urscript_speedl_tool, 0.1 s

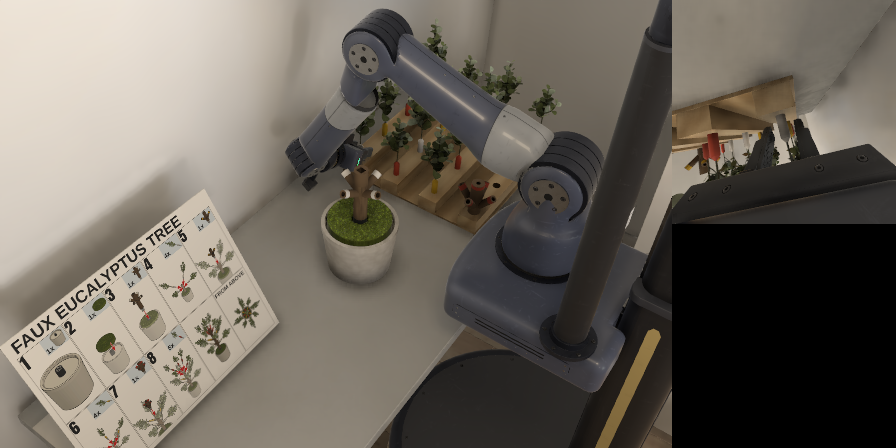R 48 1112 1352, 50 50 71, -82 0 58, 30. Base. Camera 1173, 0 71 71, 100 1 0

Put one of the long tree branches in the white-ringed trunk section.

speedl(in_tool([0.005, -0.003, 0.009, 0.00, 0.00, 0.00]), a=5)
rq_move(254)
set_base([0.000, 0.000, 0.00])
